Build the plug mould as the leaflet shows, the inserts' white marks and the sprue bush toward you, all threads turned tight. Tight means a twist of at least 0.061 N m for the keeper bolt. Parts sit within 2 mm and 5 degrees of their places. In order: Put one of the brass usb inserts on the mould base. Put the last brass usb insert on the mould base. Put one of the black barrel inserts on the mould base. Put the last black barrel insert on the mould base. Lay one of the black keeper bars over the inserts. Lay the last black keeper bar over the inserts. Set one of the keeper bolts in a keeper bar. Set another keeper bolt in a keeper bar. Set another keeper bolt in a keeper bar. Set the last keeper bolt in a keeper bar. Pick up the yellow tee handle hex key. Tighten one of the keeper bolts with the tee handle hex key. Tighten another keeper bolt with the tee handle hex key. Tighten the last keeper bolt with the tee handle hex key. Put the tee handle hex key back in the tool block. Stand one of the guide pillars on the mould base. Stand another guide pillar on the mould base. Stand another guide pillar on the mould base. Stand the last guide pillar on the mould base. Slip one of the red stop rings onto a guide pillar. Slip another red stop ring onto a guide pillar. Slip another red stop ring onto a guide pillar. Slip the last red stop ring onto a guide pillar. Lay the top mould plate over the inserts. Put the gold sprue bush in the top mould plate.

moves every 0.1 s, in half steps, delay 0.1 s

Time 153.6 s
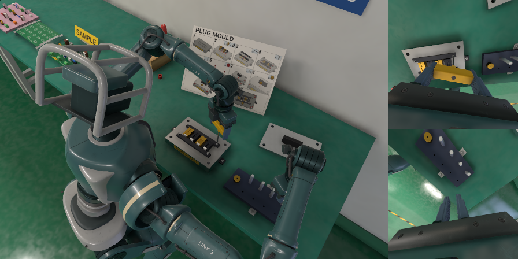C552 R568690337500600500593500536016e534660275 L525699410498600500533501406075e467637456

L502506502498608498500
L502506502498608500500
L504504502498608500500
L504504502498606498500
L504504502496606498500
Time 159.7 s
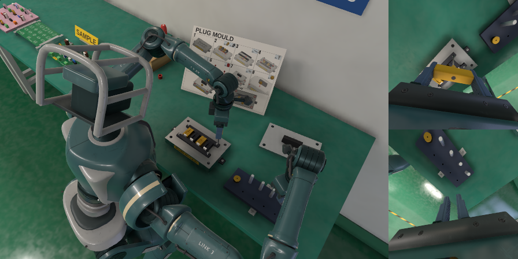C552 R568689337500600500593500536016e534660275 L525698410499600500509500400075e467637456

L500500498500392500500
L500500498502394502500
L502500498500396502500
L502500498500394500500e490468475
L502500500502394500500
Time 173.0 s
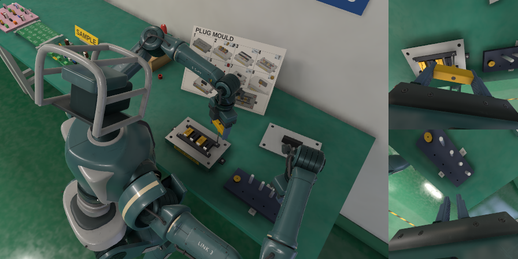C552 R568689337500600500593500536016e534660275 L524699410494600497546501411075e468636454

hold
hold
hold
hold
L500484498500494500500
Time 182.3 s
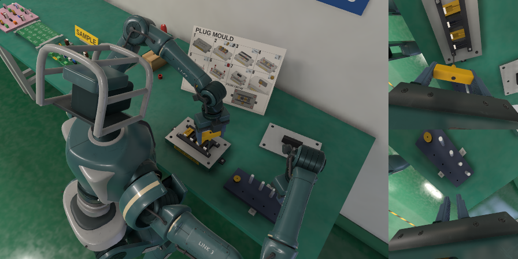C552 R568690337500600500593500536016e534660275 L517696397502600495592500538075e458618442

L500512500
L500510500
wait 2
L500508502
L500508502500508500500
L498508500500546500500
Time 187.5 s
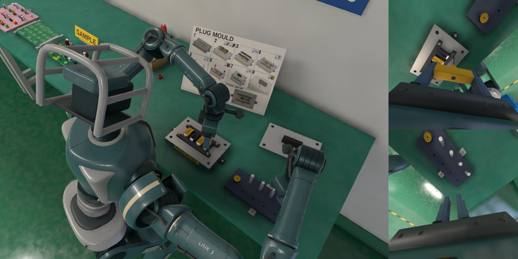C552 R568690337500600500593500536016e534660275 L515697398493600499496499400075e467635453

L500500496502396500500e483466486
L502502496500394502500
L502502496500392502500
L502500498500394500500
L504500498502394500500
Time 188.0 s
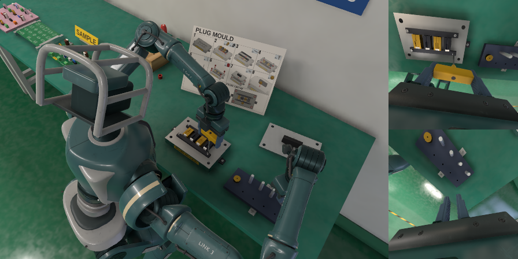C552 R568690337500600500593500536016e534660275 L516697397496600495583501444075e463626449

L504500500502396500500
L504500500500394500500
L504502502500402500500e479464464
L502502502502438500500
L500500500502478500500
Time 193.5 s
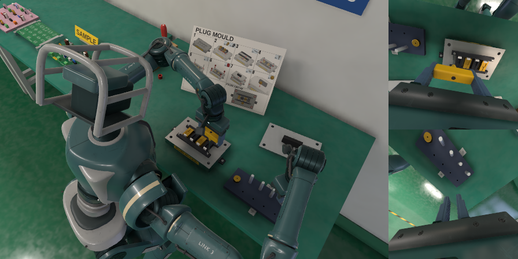C552 R568690337500600500593500536016e534660275 L517697400501600505413498550075e472647456

L496500500500392500500
L496500500500396500500e493476491
L494502499500394502500
L496500498500394500500
L496500498500394500500
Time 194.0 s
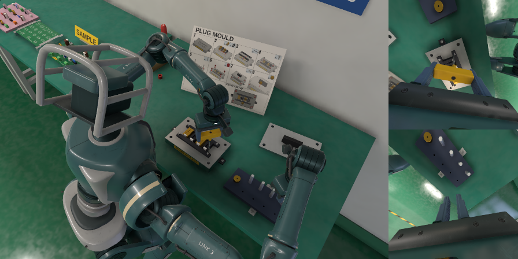C552 R568690337500600500593500536016e534660275 L516697399495600505412498452075e470641454

L496500496500394500500e489474493
L498500496500394500500
L498500496500394500500
L498500496500392502500
L500500496500394502500
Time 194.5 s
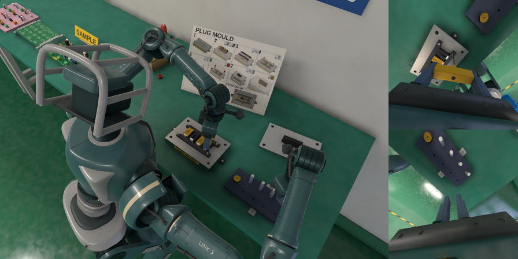C552 R568690337500600500593500536016e534660275 L515697398493600500495500400075e467634452

L500502496500394500500e483468488
L500502496500394500500
L502500496500392500500
L504500498502394500500
L504500498502394502500
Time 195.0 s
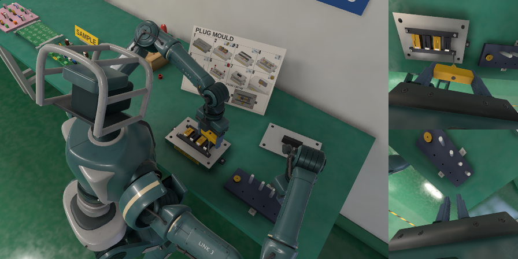C552 R568690337500600500593500536016e534660275 L516697397496600495582500443075e463626448

L504500500500394502500
L504500500500394500500
L504500500502402500500
L502500500502438500500
hold
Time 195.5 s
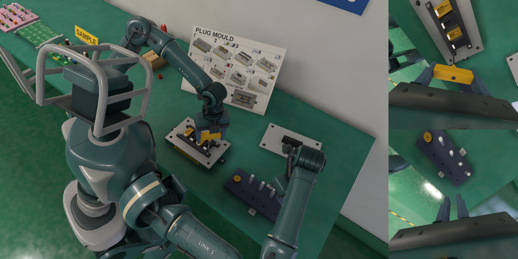C552 R568690337500600500593500536016e534660275 L517697397501600495594501534075e458618441

hold
L500500500500500500500
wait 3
L500502500
L500506500
L500512500
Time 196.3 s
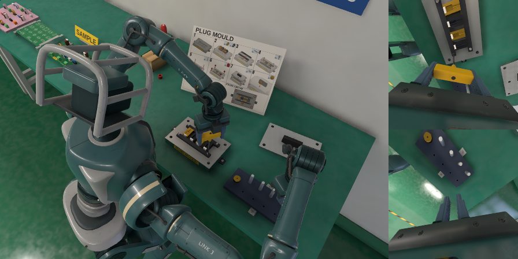C552 R568690337500600500593500536016e534660275 L517698397501600495593501538075e459618441

L500510500
L500510502
hold
hold
L498510500500546500500
L496508500500590500500
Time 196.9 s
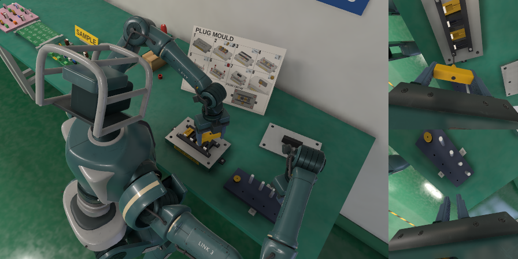C552 R568690337500600500593500536016e534660275 L517698397501600495594501533075e459619442

L496506500498604500500
L496506502498606500500e519534530
L498504502498608500500
L498504502498610500500
L498504504498608498500
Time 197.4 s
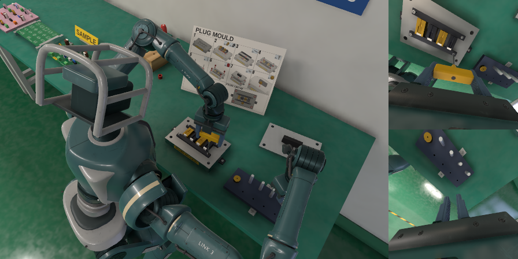C552 R568690337500600500593500536016e534660275 L515698397495600496579501439075e465629449

L500504504498606498500
L502504504498608498500
L502502504498608498500e513526511
L504502504498606498500
L504502502498606498500
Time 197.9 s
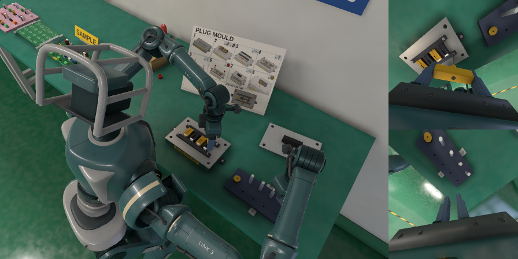C552 R568690337500600500593500536016e534660275 L515698399493600501489500401075e469636453

L506502503498606498500
L506502503496608498500
L506502501496608498500
L506502501498606498500e505520509
L508500499498606498500
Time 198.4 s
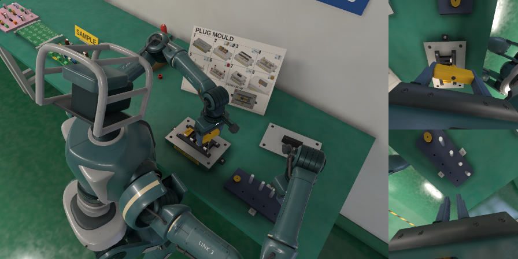C552 R568690337500600500593500536016e534660275 L515699400495600506410498457075e471643455

L508500499496606498500
L506500499496606498500
L506500497496608498500
L507500495498610498500e501518510
L507500495498606498500
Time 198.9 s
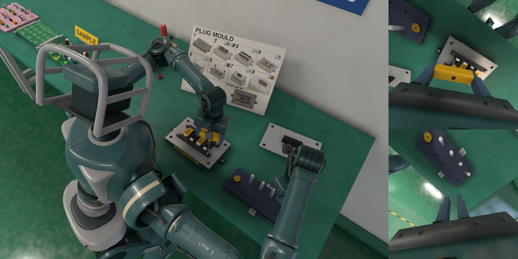C552 R568690337500600500593500536016e534660275 L516699400501600506416497555075e473649457

L505498494498606498500
L505498494496606498500
L505498494496608498500
L503496494498600498500
L503490494498562498500
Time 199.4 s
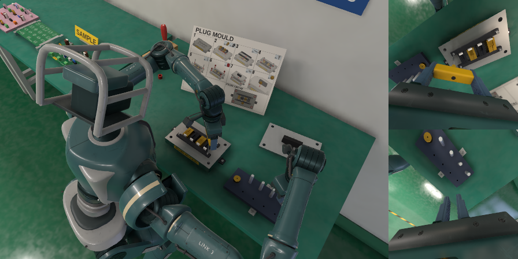C552 R568690337500600500593500536016e534660275 L517699399504600501501499600075e474655459

L502482498498514498500
L502482500498458498500
L500494504498416500500
L500500504500398502500e495474493
L500500504500394502500
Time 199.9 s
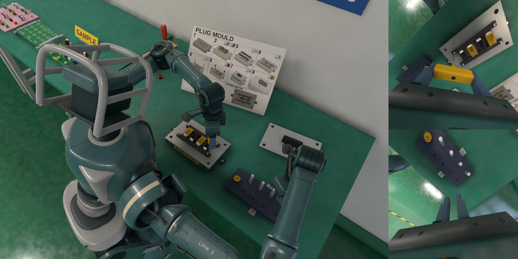C552 R568690337500600500593500536016e534660275 L517697399504600501476500597075e473651458

L496500504500394500500
L496500504500394500500
L496500502500394502500
L496500502500394502500
L496500502500396500500e493474491
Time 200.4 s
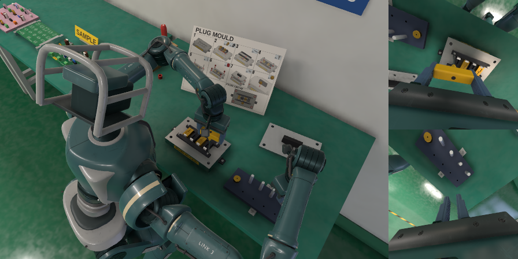C552 R568690337500600500593500536016e534660275 L516697399500600506405498531075e472645456

L496500500500394500500
L496500500500394500500
L496500498500392500500
L496500498500392500500
L496500496500394500500
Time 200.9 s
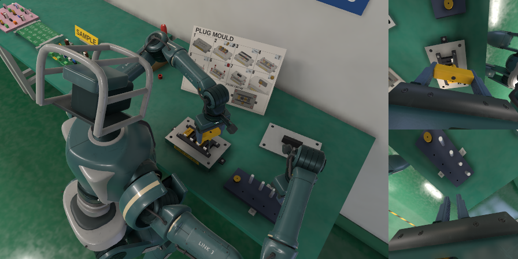C552 R568690337500600500593500536016e534660275 L515697399495600504424499435075e470639454

L496500496500394500500e487472493
L498500496500392502500
L498500496500394502500
L500500496500394500500
L500500496500394500500
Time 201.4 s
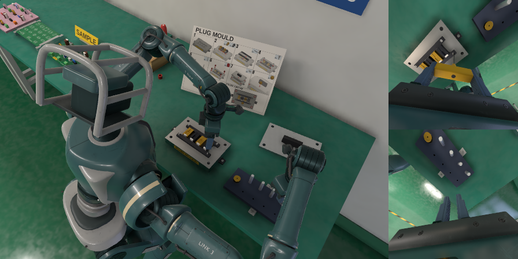C552 R568690337500600500593500536016e534660275 L515696398493600498515500401075e466632452

L502502498500394500500e481466484
L504502498502394500500
L504502498502394502500
L504502498502394502500
L502504500502394500500
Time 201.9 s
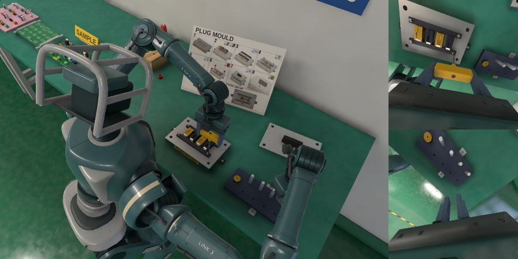C552 R568690337500600500593500536016e534660275 L516696397497600494592500462075e461623447

L502504500502394500500
L502504500502402502500
L502504500500438502500
hold
L498504500500498502500
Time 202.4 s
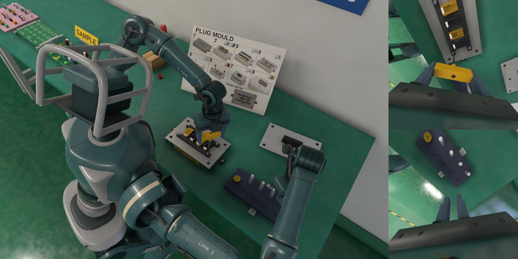C552 R568690337500600500593500536016e534660275 L517696397502600495592500538075e457617440

hold
hold
L498502500
L498500498500502504500
L498504498
L498510500
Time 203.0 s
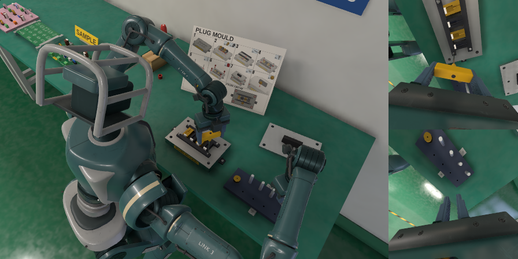C552 R568690337500600500593500536016e534660275 L517696397500600495592502538075e458617440

L498510500
hold
L500508500
hold
hold
L496506500500546500500
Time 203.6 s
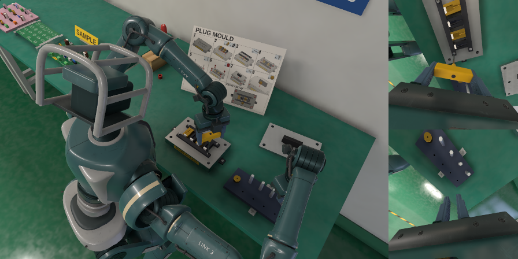C552 R568690337500600500593500536016e534660275 L517697397501600495592501538075e458617440

L494506499500590500500
L496504500498604500500
L496502502498604502500
L496502502498606500500
L496502502498606500500
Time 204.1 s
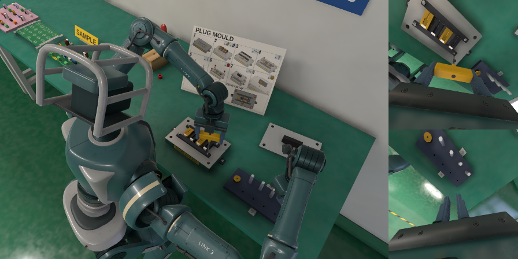C552 R568690337500600500593500536016e534660275 L516697397496600495591502458075e463626448

L498500502498606500500e517528516
L498500504498606500500
L498500504498606500500
L500500504498604500500
L502500504498604500500
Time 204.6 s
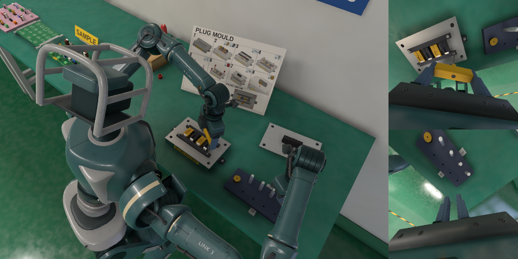C552 R568690337500600500593500536016e534660275 L515697398493600500514501401075e467634452

L502500504498602500500
L502500504498602500500
L504500502498602500500e507520509
L504498502498604498500
L504498500498604498500
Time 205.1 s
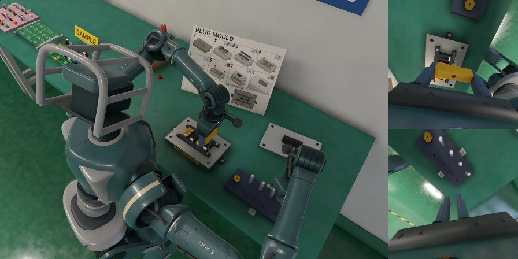C552 R568690337500600500593500536016e534660275 L515697400494600505425499434075e470640454

L506498501498602500500
L506500499498596500500
L504500498498560500500
hold
L500500498
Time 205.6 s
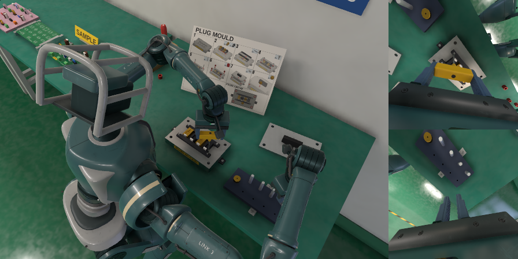C552 R568690337500600500593500536016e534660275 L516697400498600506400498505075e472645456

L500500498498500498500
hold
hold
L500502498
L500506498
hold
